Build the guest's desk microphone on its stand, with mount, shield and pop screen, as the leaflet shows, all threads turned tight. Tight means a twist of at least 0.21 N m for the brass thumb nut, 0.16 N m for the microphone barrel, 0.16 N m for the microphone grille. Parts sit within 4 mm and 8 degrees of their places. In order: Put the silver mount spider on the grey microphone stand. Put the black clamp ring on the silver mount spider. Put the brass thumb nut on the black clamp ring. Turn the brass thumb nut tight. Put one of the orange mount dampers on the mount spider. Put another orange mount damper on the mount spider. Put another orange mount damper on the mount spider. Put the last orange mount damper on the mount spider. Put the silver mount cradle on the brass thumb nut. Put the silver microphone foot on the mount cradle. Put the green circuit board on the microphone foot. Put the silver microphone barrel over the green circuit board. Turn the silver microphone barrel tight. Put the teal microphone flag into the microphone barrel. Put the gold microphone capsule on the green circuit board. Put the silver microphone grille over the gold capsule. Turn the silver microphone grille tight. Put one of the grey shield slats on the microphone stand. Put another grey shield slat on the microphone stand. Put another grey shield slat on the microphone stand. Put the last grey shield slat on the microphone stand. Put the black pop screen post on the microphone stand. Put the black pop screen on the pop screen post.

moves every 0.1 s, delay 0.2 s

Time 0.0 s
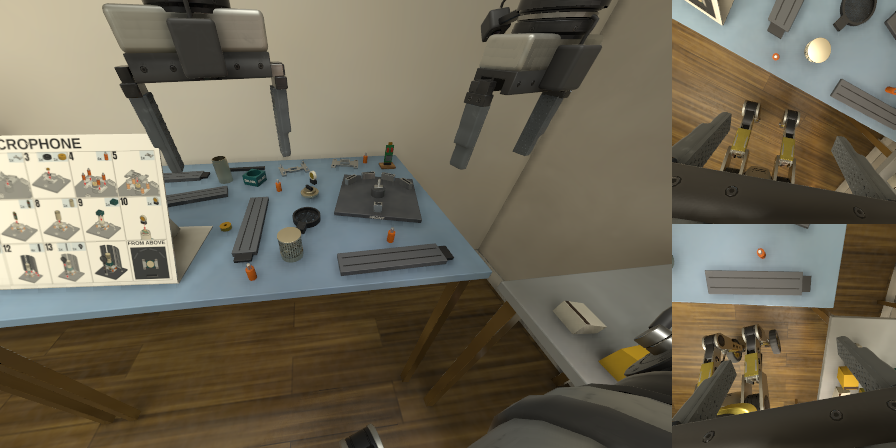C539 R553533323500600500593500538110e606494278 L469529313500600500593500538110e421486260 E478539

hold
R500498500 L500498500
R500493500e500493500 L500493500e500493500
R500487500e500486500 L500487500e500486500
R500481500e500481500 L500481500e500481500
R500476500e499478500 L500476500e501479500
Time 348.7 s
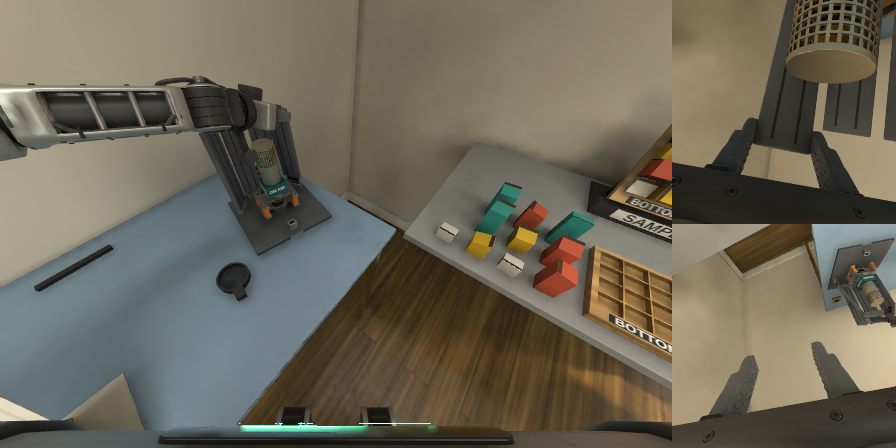C550 R599504355454571553424499435059e615500264 L463562386524541588405493530057e397524290 E500550

L498505501
L499505501
L500504500
L500502499501500501500
L500501499
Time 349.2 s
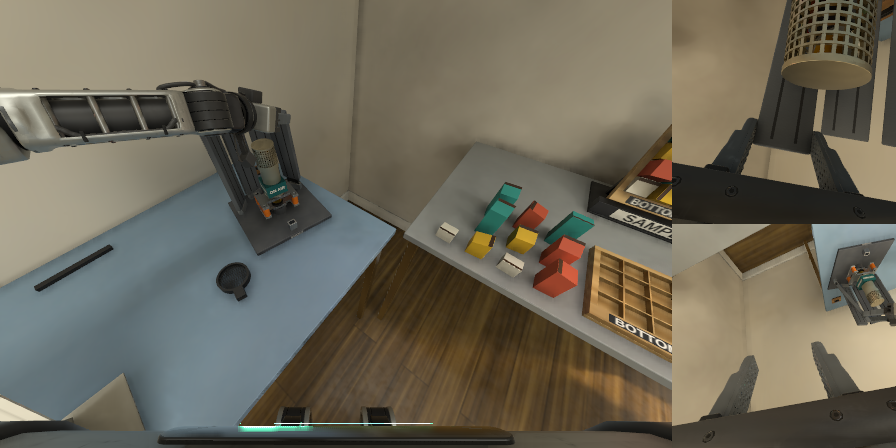C550 R599504355454571553424499435059e615500264 L462563387524541588405493530057e397525290 E500550

L500501499500500500500
L501502497
L501502496
L501502497
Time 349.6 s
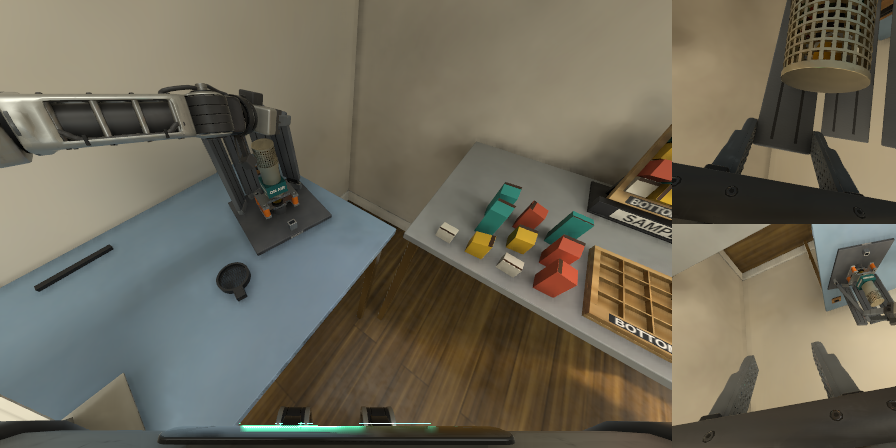C550 R599504355454571553424499435059e615500264 L462564386524541588405492530057e397526290 E500550

L502500502497500501500
L504499507495500501500
L505499512493500502500
L506499514492500503500
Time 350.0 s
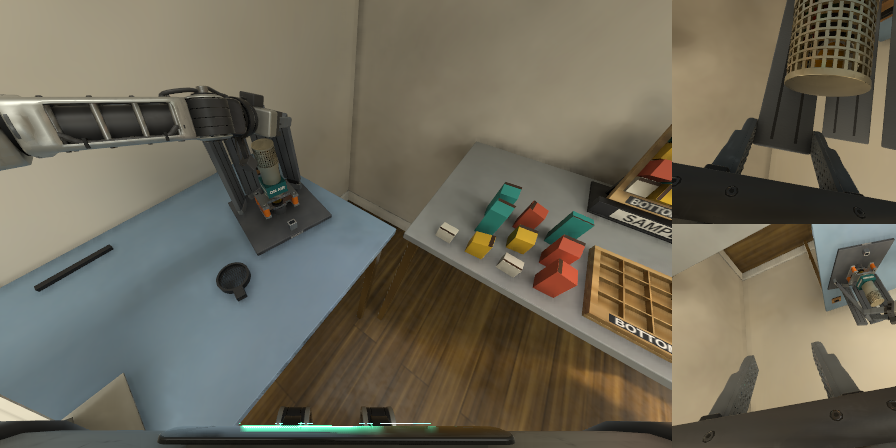C550 R599504355454571553424499435059e615500264 L463564386524541588405492530057e397526290 E500550

L505498516492500503500
L504499517492501502500e522482510
L503499516493501502500
L503499515494500501500
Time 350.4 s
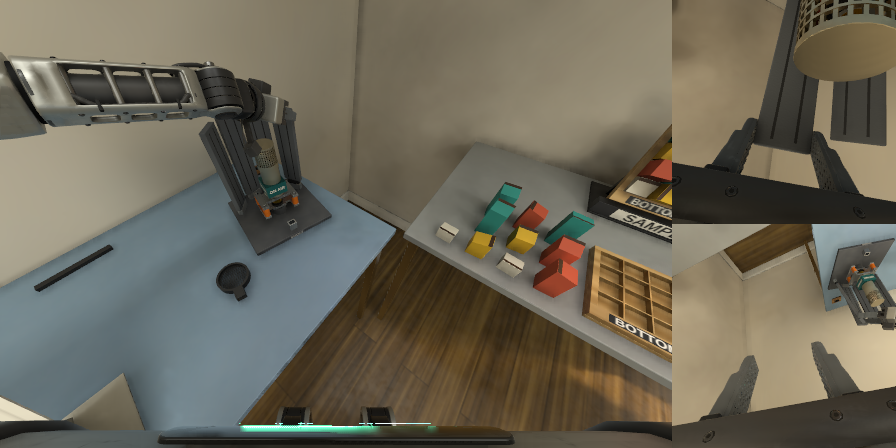C550 R599504355454571553424499436059e615500264 L465564392523552583405492531057e405519295 E500550

L501500512496499500500
L499501508497500500500
L498501504
L499500502501500499500
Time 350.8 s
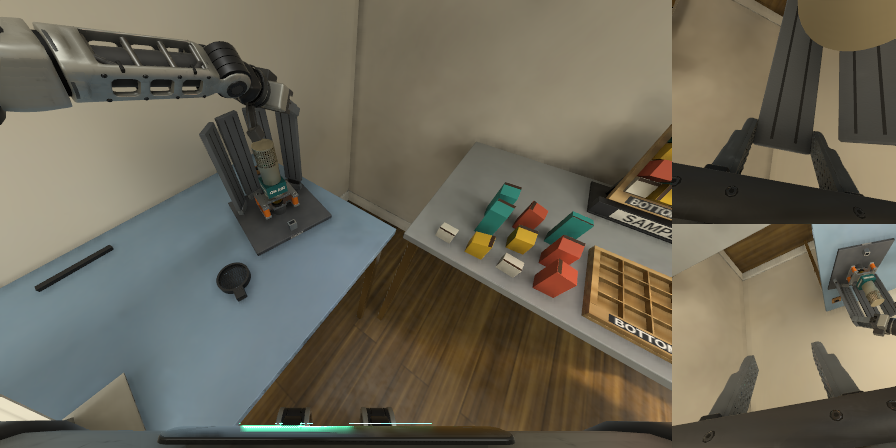C550 R599504355454571553424499436059e615500264 L466564398522560577405494532057e413516298 E500550

hold
hold
hold
hold
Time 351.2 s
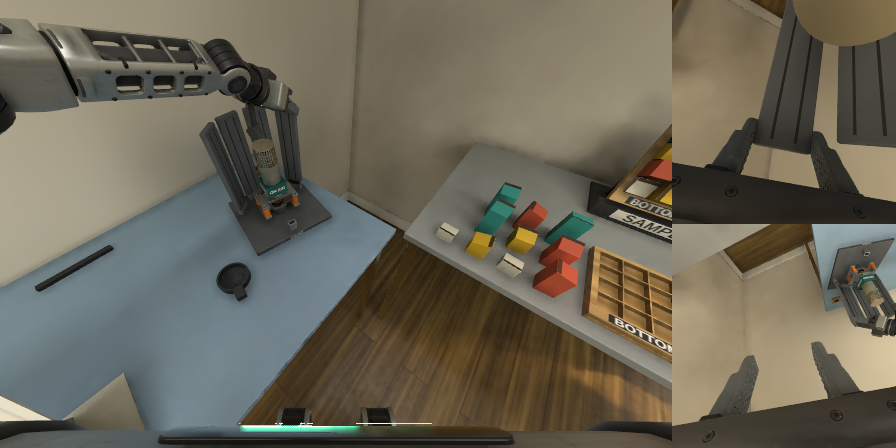C550 R599504355454571553424499435059e615500264 L466564399523561576405495532057e414516299 E500550

hold
hold
L501498501
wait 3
L499500502
L498501502
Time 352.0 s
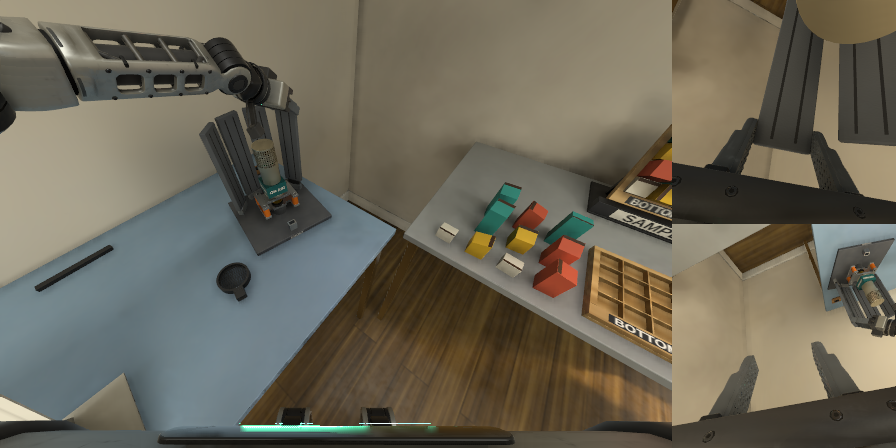C550 R599504355454571553424499435059e615500264 L466564399522561576406495532057e414516299 E500550

L497502503501500499500
L496502503501500498500
L497502503
L498503502501500499500
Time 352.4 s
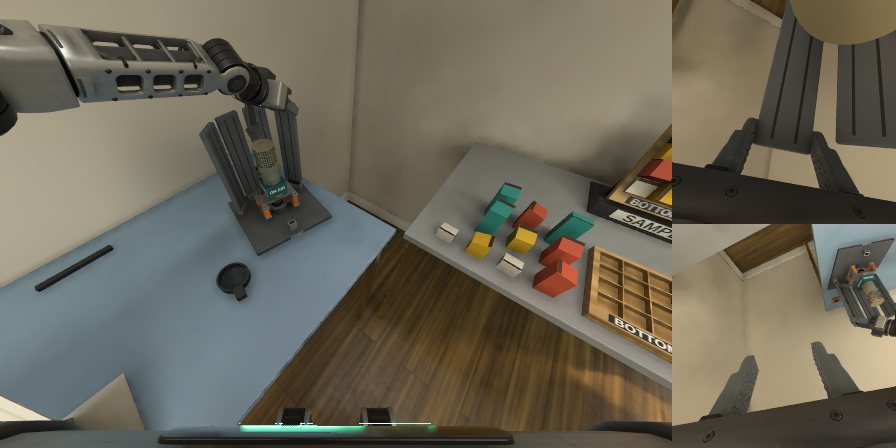C550 R599504355454571553424499435059e615500264 L465565400523561576405496532057e414516299 E500550

L499504502
L499505502
L499504501
L499504501
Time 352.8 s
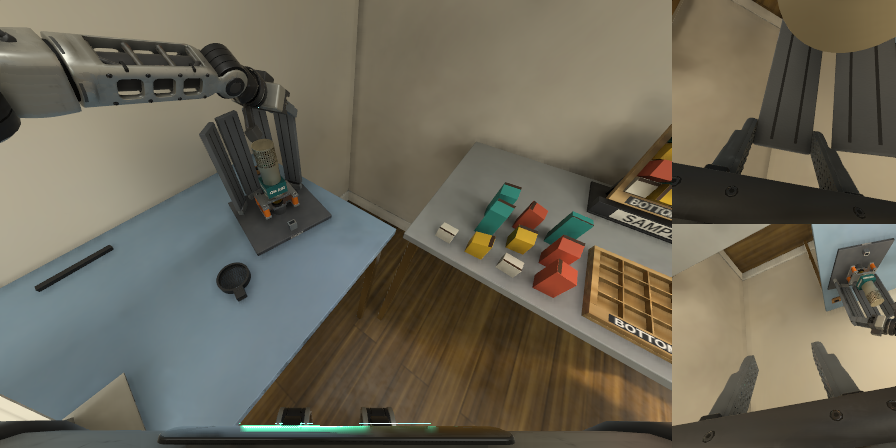C550 R599504355454571553424499435059e615500264 L464566400524561575405497532057e413518299 E500550

L499505501
L500504501
L500503501
hold
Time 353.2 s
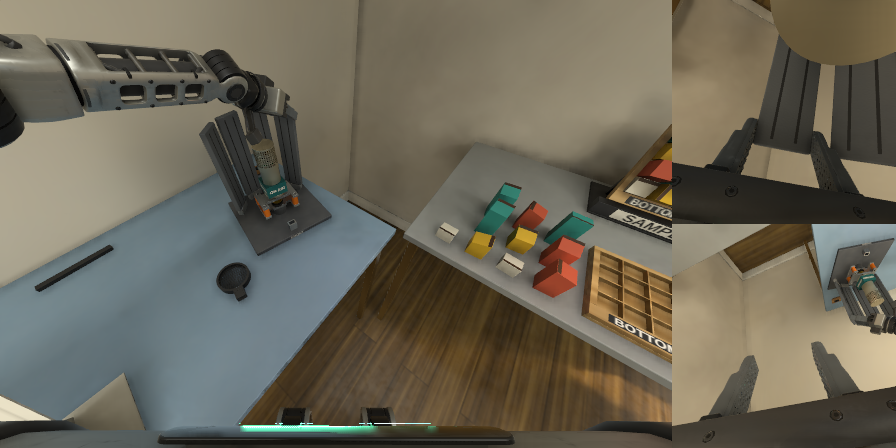C550 R599504355454571553424499435059e615500264 L464568400524561576405498532057e413519299 E500550

hold
hold
L500503502500500500510
hold
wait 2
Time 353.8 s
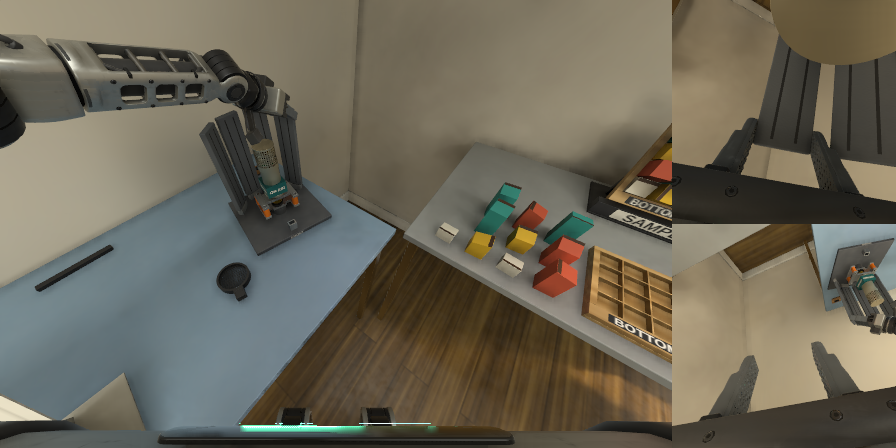C550 R599504355454571553424499435059e615500264 L464568400524561575405498532067e413519299 E500550

hold
L500500500501500500492
hold
L500498500
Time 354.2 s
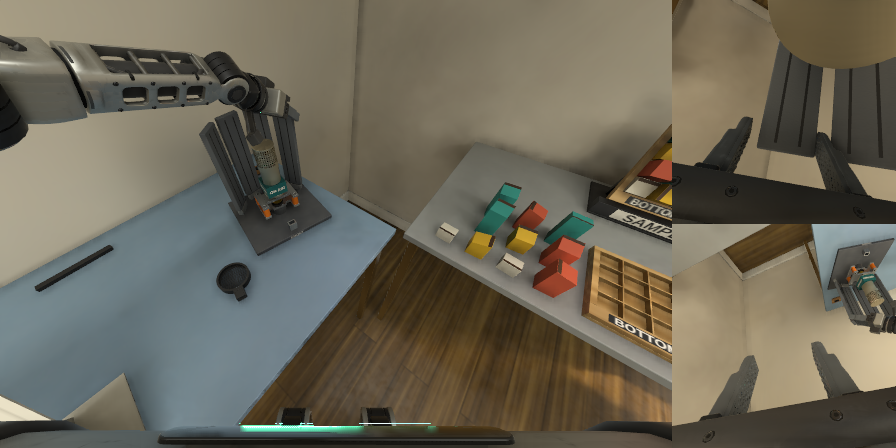C550 R599504355454571553424499435059e615500264 L464569400524561576405497532064e414519299 E500550

L500496500
L500492500
L500489500
L500486500
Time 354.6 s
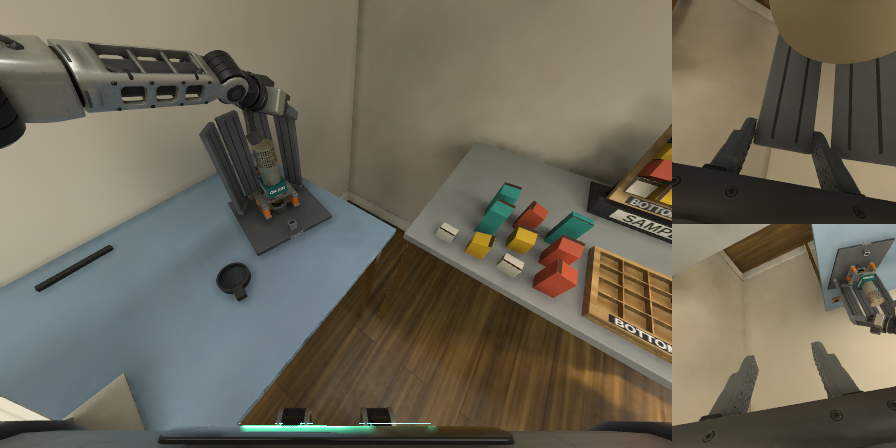C550 R599504355454571553424499435059e615500264 L464568400524560576405497532059e413519299 E500550

L499483499
L498480497499500499500
L495479493498499498500e494486494
L489478484495495496500
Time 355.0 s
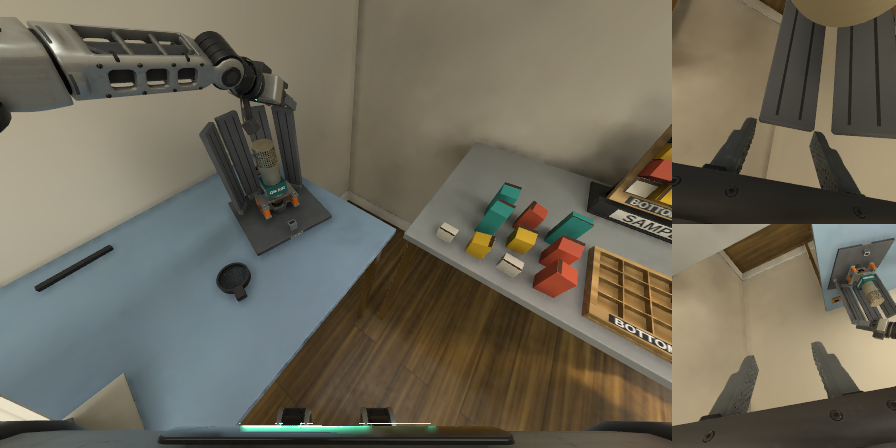C550 R599504355454571553424499435059e615500264 L464561400524560576405497532059e413516298 E500550

L483478475492492493500
L476478467490490491500
L473480461489489490500
L473481461489488490500
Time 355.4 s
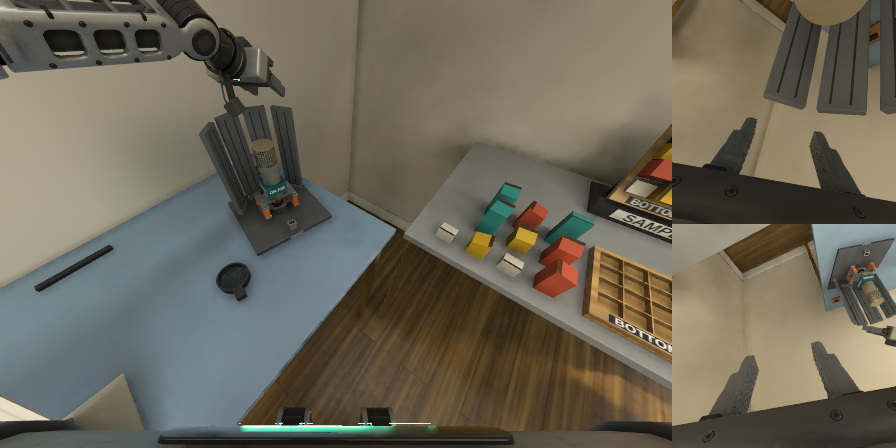C550 R599504355454571553424499435059e615500264 L458551392523565573403508524059e407510294 E500550

L475482465489489491500
L482487473492491493500e484492481
L489492483495494496500
L495497492497497498500
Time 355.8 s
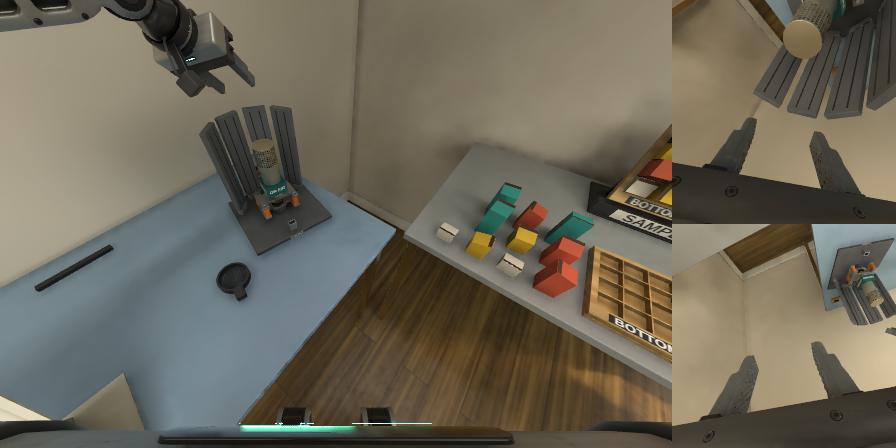C550 R599504355454571553424499435059e615500264 L447543376521572566403524505059e394506283 E500550

hold
hold
hold
hold
L499500500
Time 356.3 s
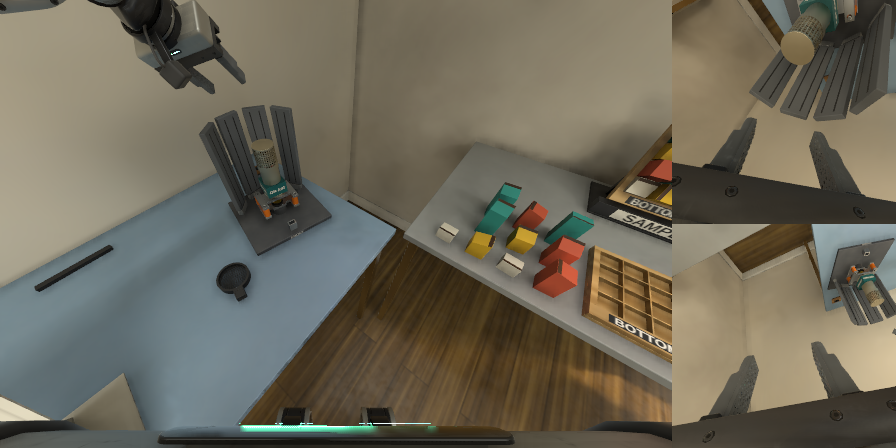C550 R599504355454571553424499435059e615500264 L445541373520574564404526500059e392504279 E500550

L499501499
hold
L500500500
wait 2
L495504498497495497500
L488509495495488494500
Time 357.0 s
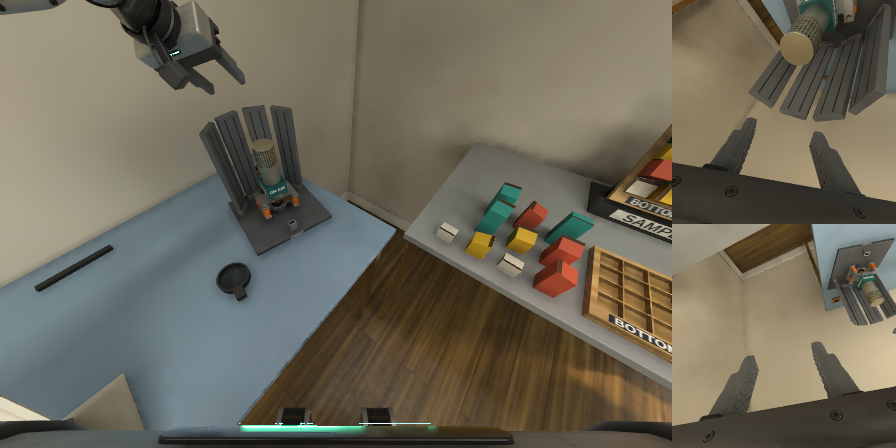C550 R599504355454571553424499435059e615500264 L445542373520574564404526500059e392504279 E500550

L478516491491479490500
L470521488488471486500
L465525486487466484500e490504490
L464527485488463484500e490504489
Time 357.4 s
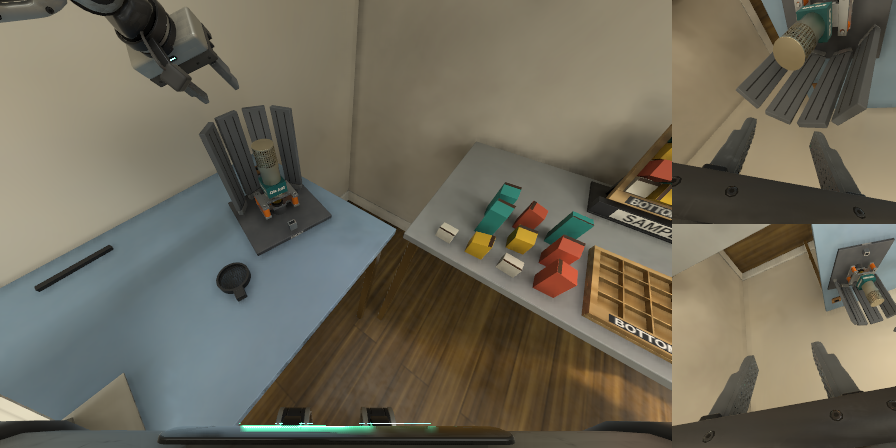C550 R599504355454571553424499435059e615500264 L440545370516577562408534481059e390505278 E500550

L464526484489461484500e490506490
L463526484490461485500e491507491
L463526485492460487500
L463526485493459489481
